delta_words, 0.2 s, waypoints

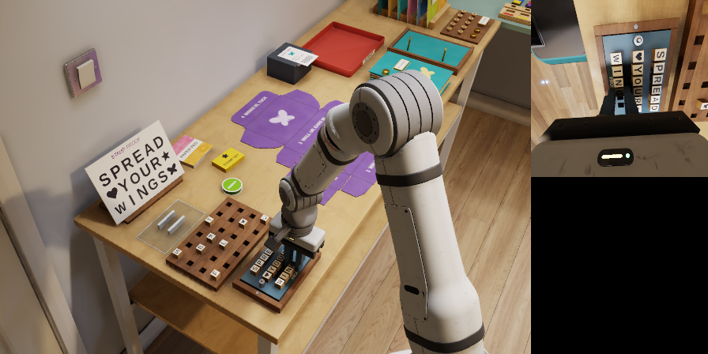R 83 951 745, 0 100 0, -84 0 54, 15. Base. Camera 993, 1 68 73, 100 -2 0

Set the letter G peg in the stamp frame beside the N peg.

R down 2 cw 1 open 9 B500500500
